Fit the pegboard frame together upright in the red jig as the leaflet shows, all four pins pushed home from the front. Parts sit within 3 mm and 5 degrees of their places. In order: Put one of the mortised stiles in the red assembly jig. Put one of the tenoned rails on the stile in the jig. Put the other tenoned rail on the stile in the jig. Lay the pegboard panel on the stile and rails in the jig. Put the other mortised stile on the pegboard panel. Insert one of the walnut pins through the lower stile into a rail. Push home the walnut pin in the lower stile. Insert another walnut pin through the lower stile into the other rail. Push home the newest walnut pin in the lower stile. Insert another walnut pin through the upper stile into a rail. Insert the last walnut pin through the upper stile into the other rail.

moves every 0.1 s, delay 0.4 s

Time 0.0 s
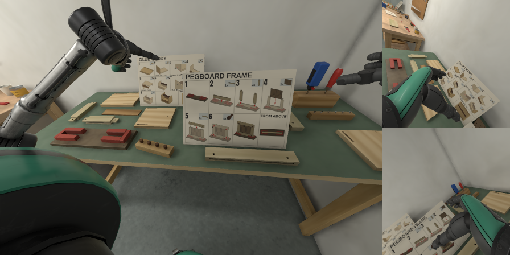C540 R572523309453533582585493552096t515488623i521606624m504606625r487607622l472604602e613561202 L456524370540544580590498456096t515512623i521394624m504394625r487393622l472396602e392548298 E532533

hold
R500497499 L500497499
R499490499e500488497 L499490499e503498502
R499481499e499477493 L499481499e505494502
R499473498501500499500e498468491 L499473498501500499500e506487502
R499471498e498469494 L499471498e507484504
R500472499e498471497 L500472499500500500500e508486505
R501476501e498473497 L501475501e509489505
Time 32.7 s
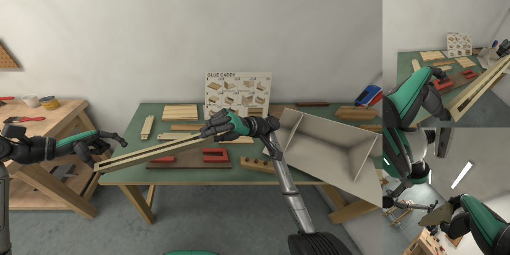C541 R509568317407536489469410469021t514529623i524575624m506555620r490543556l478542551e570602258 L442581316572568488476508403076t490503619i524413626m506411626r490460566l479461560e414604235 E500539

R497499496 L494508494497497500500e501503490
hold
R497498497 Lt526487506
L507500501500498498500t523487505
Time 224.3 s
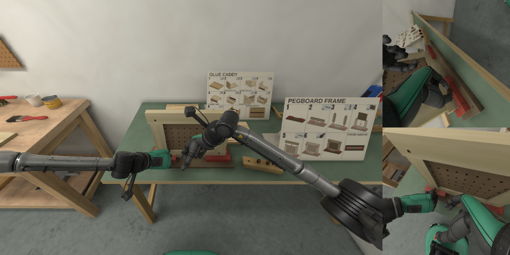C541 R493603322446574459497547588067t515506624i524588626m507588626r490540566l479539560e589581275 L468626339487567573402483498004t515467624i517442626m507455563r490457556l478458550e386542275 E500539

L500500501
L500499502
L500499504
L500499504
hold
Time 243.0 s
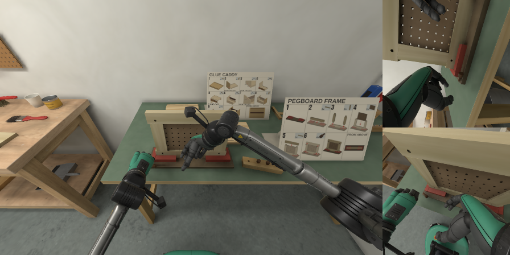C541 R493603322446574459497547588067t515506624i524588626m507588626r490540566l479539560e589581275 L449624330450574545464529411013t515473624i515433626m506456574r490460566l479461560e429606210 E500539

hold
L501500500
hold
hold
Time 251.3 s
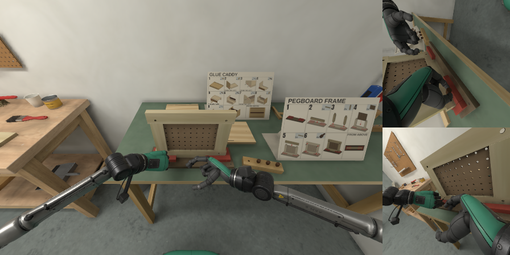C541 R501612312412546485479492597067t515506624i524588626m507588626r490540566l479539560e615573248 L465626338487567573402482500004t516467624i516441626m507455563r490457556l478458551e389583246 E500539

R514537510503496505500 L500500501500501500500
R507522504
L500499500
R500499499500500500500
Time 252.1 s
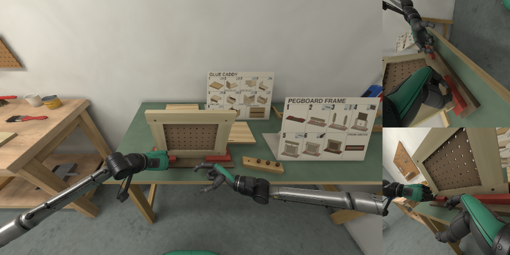C541 R506626317409538485477484596067t515506624i524588626m507588626r490540566l479539560e612564264 L465626338488567573402482500004t516467624i516441626m507455563r490457556l478458551e389583246 E500539

L500499503496498500500
L500500501498499500500
hold
hold
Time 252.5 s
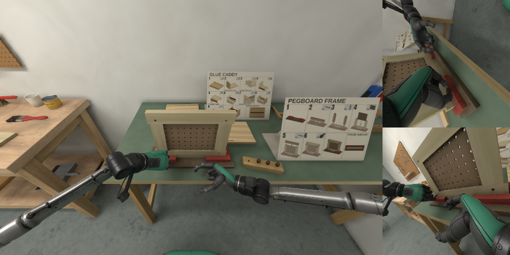C541 R506626316409539485477484596067t515506624i524588626m507588626r490540566l479539560e612564264 L465626339487569571402482499004t516467624i516441626m507455563r490457556l478458551e390584247 E500539

L501499500
L502499502
L501500503
L500500503t500492498
L500500502
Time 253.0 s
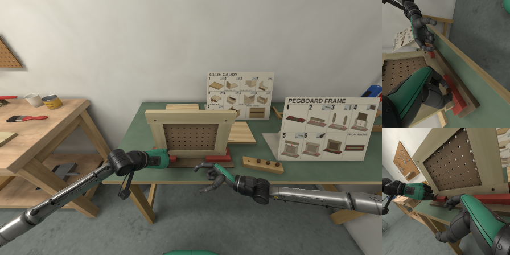C541 R506626316409539485477484596067t515506624i524588626m507588626r490540566l479539560e612564264 L465626339486570570402482498004t516467624i516441626m507455563r490457556l478458551e390584248 E500539

hold
hold
hold
L500500503
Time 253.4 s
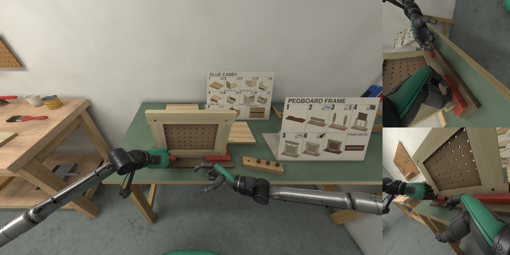C541 R506626316409539485477484596067t515506624i524588626m507588626r490540566l479539560e612564264 L466626340486570570402482498004t516467624i516441626m507455563r490457556l478458551e391585249 E500539

L500500507
L500500510
L500500510
hold
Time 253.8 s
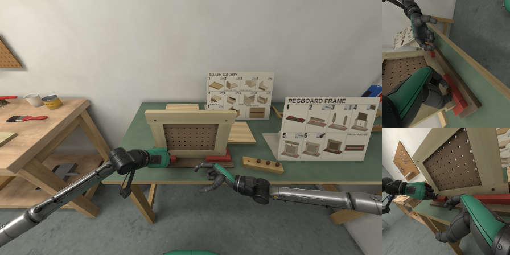C541 R506626316409539485477484596067t515506624i524588626m507588626r490540566l479539560e612564264 L466626341486570570402482498004t515467624i516441626m507455563r490457556l478458551e391585249 E500539

hold
L500499500
hold
Lt501494499i501507498
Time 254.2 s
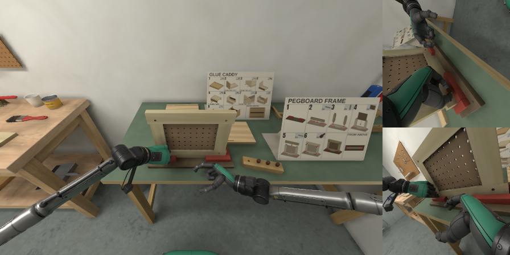C541 R506626316409539485477485596067t515506624i524588626m507588626r490540566l479539560e612564264 L466626344486570570402482498004t515467624i516441626m507455563r490457556l478458551e392585251 E500539

Lt500498499i500502499
Lt500501500i500499500
Lt500501500i500499500
Lt500502500i500498500
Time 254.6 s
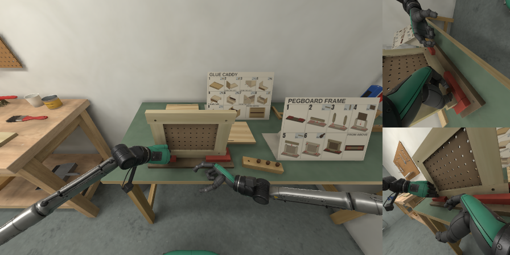C541 R506626316409539485477484596067t515506624i524588626m507588626r490540566l479539560e612564264 L466626345486570570402482498004t515467624i516441626m507455563r490457556l478458551e393585251 E500539

Lt500502500i500498500
Lt500505500i499494500m500500502r500501501l500501501
Lt500504500m500499504r500501502
Lt500502500m500500505r500502506l501502505
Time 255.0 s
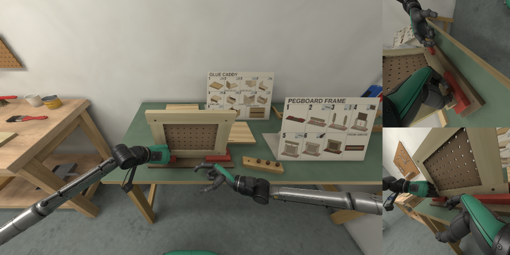C541 R506626316409539485477484596067t515506624i524588626m507588626r490540566l479539560e612564264 L466626345486570570402482498007t515469624i516439626m507455563r490457556l478458551e393585251 E500539

Lm500502507r500501504l501501503
Lr500501507l501501506
Ll500501504
Lm500500502r500501504l500501504
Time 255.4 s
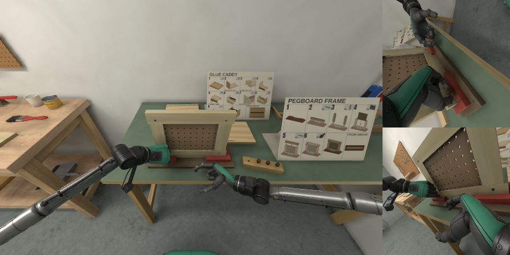C541 R506626316409539485477484596067t515506624i524588626m507588626r490540566l479539560e612564264 L466626345486570570402482498014t515473624i515433626m507454567r490458558l478459553e393585251 E500539

Lm500500502
Lr500500501
L500500498m500500502
L500500492
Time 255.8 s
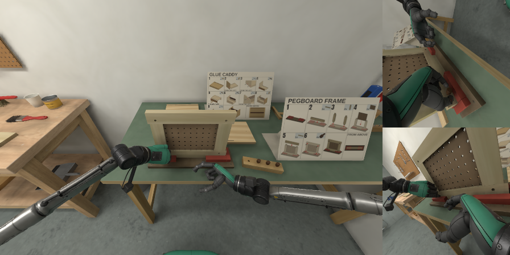C541 R506626316409539485477484596067t515506624i524588626m507588626r490540566l479539560e612564264 L466626345486570570402482498013t515473624i515433626m507457573r490460565l478461559e393585251 E500539

L499499486
L495498485
L490497489
L487497496t500501500
L486496502
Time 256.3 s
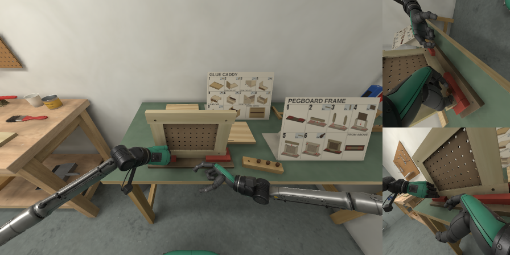C541 R506626316409539485477485596067t515506624i524588626m507588626r490540566l479539560e612564264 L466626342486570570402482498013t515473624i515433626m507457574r490460566l478461559e391585249 E500539

L491497506
L496499508
L500500509
L501500508
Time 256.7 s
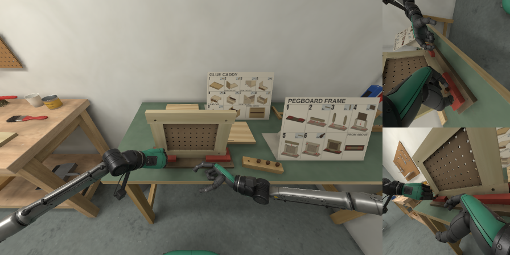C541 R506626316409539485477484596067t515506624i524588626m507588626r490540566l479539560e612564264 L461625339486570570402482498013t515473624i515433626m507457574r490460566l478461559e387581247 E500539

hold
hold
hold
hold
